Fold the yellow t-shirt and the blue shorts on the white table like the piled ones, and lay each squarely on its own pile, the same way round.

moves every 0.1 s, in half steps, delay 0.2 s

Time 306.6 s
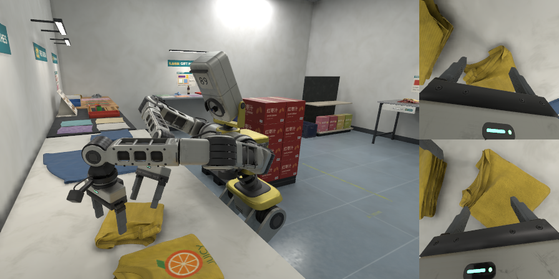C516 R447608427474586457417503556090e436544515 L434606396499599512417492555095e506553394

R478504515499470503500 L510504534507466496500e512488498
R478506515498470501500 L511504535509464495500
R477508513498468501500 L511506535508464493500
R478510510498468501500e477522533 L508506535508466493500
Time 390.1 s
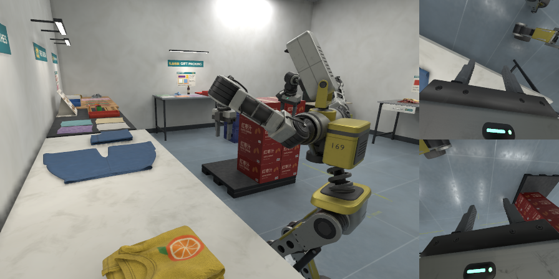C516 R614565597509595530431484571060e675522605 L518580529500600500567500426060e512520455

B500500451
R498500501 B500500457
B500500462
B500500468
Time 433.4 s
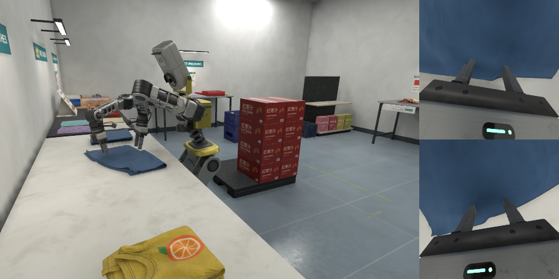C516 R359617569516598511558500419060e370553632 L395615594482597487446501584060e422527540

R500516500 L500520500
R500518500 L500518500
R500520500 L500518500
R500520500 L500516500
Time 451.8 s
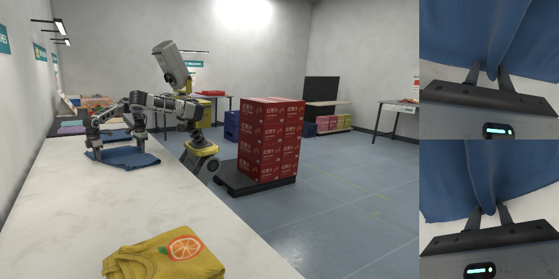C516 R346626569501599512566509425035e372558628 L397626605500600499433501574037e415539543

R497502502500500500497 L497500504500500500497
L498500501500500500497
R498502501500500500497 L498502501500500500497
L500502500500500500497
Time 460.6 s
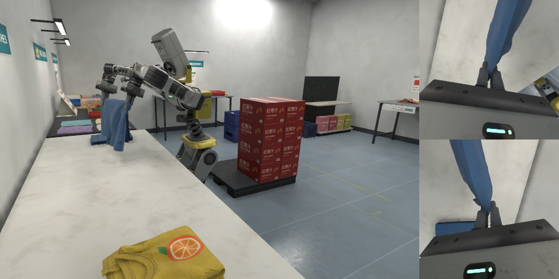C516 R346555607487592464440463428007e368512698 L393555567471593477560537571007e443512516

R509498508494516506500 L485498486495516507500
R509500508496514505500 L486500487495514507500
R506500506497512504500 L490500490496512505500
L494500494
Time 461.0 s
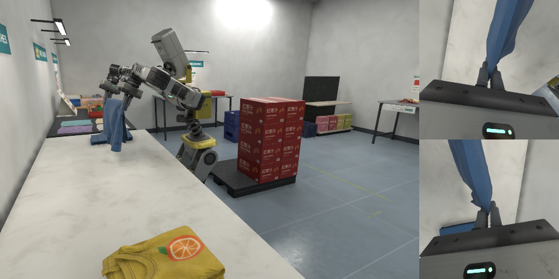C516 R347554609478590461434457439007e370511702 L389554563464590477567542561007e446513514

R501500502498502501500
L500498500
hold
R500498500
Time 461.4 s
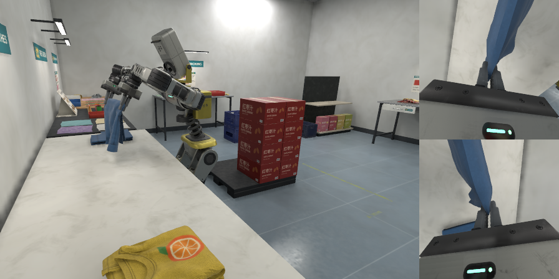C516 R348554610474588461431455444007e371511703 L387555562460589478570545556007e447514513

hold
hold
L501498502501502502500
hold
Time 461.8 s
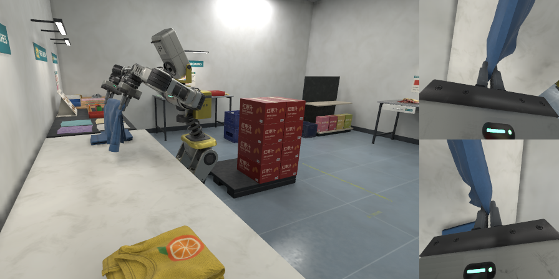C516 R348554610473588461431454444007e371511703 L387554562460589478569545556007e447514513

hold
hold
hold
L502500499
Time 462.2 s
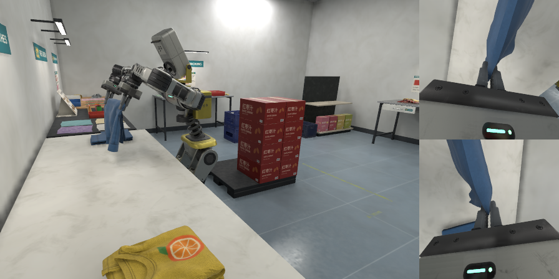C516 R348554610473588461431454444007e371511703 L387554562459589478570545556007e447514513

hold
hold
hold
hold
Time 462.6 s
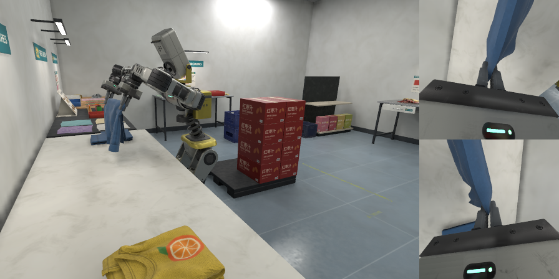C516 R348554610473588461431454444007e371511703 L387554562459589478570545556007e447514513

hold
hold
hold
hold
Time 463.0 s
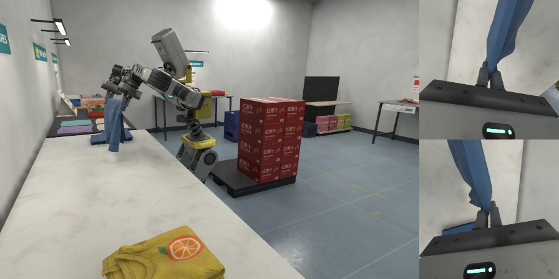C516 R348554610473588461431454444007e371511703 L387555562459589478570545556007e447514513

hold
hold
hold
B499500500
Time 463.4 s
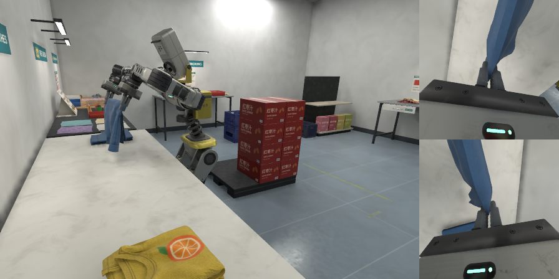C516 R348554610473588461431454444007e371511703 L387554562459589478570545556007e447514513

B493500500
B481500500
L503496501498500501500 B466500500
B453500500
B444500500
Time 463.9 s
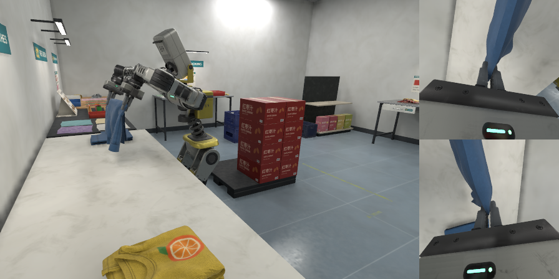C516 R353555612474588461431455444007e374511704 L391555564460589479570545556007e450514514

B440500500
B441500500
B446500500
B455500500
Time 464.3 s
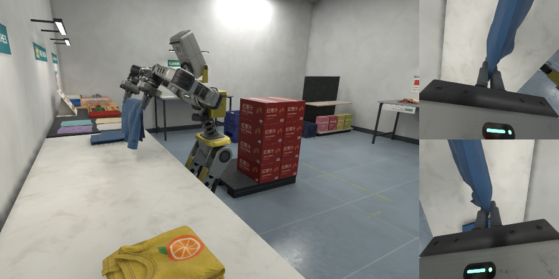C516 R375554623473588461431454444007e394511714 L414554575459589478569546556007e471514525

B467500500
L497502499 B482500500
B495500498
B501500494
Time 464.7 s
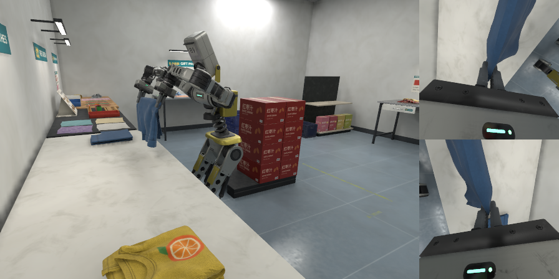C516 R391554631473588461431454444007e412511723 L430554583459589478569546556007e489514534

B502500486
B500500478
B500500470
R499500503 B499500463
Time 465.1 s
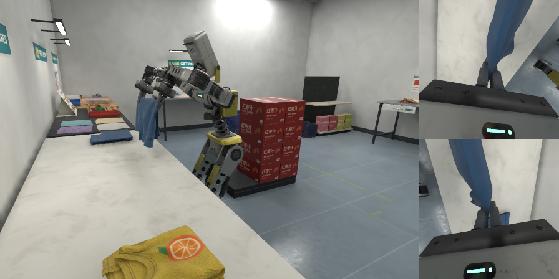C516 R390554634472588462429454446007e415511726 L428555585459589479571546554007e487514534

B499500456
L501498502 B499500449
R501498502 B500500443
L498498501 B500500438
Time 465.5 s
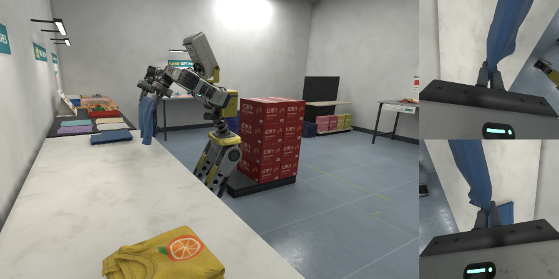C516 R389554649468588465423454455007e424511736 L421555595457589484577546545007e475514538

L498500501500502500500 B500500433
B500500428
B500500424
B500500421
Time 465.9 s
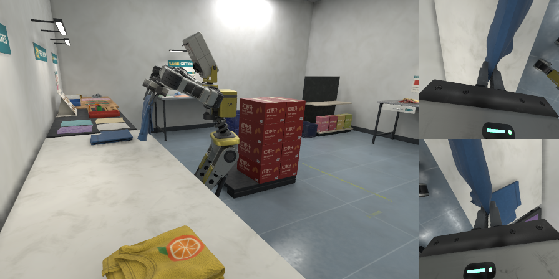C516 R391554672462588472416454470007e441511750 L412555614455589493584545529007e455514546

R501500502 B500500418
B500500417
B500500416
R500498500500502500500 B500500416
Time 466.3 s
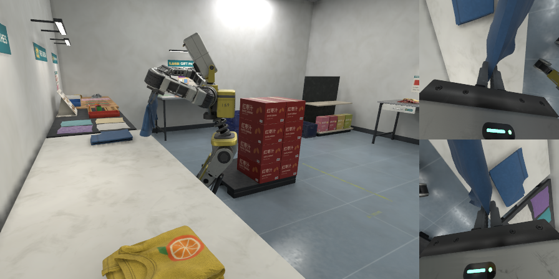C516 R399554696457588480412454488007e467511764 L406555635454589503588545511007e432514562

B500500417
B500500418
B500500420
B500500423
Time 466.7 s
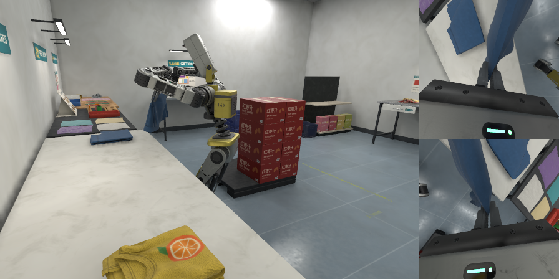C516 R416554726453588494412454514007e496511771 L406555665457589515588545486007e413514584

B500500426
B500500430
B500500435
B500500441
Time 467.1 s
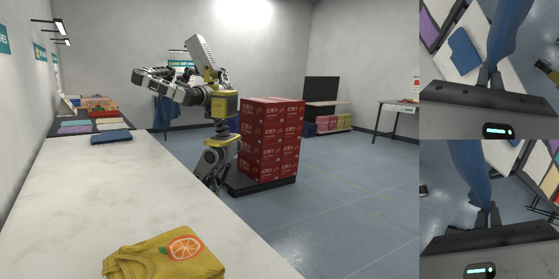C516 R433554743453588503417454532007e525511771 L412555685461589524583545468007e400514609

B500500447
B500500454
R499500498 L499498498 B500500460
B500500467
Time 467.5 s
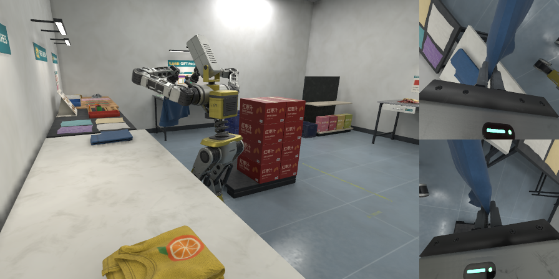C516 R454554757454588513425454547007e547511766 L421555704466589531575545452007e395514630

B500500475
L501498497500500500500 B500500483
R497498499 B500500490
L499500498 B503500497
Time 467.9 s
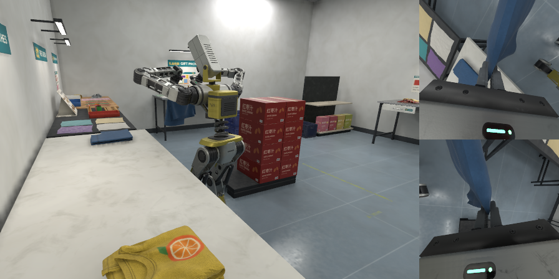C516 R463554761456588517429454554007e558511762 L426554712469589534570545446007e393514641

R500500500 B513500500
B528500500
B543500499
B553500500
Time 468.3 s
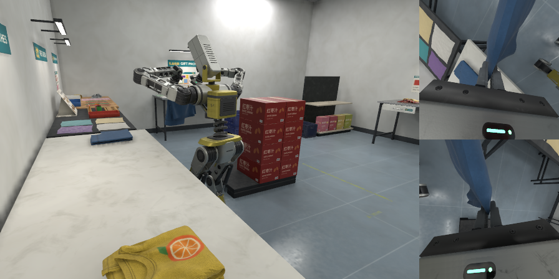C516 R462554764456588518430454555007e559511763 L425554715469589535570546445007e392514645

B558500500
B557500499
B551500499
B541500500
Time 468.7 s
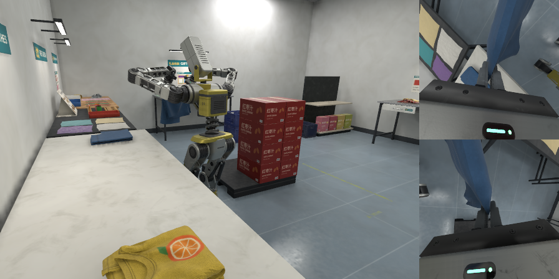C516 R450554779456588517430454555007e545511779 L412555731469589534570545445007e378514661

B527500500
B512500500
B502500504
B500500511
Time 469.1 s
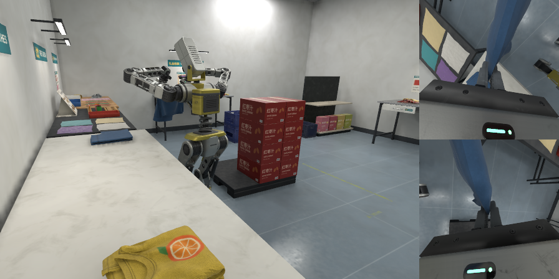C516 R437555795456588517430455555007e534511793 L399555746470589534570545445007e366514675

B502500520
R497500502500498500500 B505500529
B507500537
L499498498 B509501545
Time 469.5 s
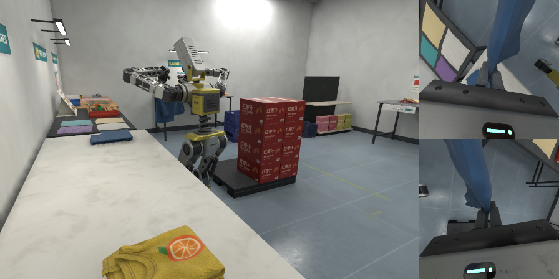C516 R433554793455588515428454552007e530511795 L397555742468589533572545448007e366514673

R499500498 B510501552
B511500559
L499500498 B511500565
B512501570
